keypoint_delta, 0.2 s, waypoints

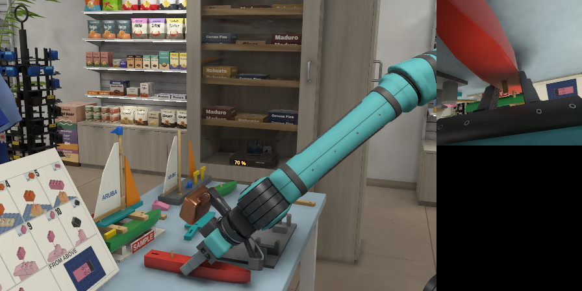R -53 476 971, -65 71 26, -37 0 -93, 35. Base. Camera 1258, 0 21 98, 100 -1 0

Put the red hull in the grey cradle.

R500485501487500466513500530
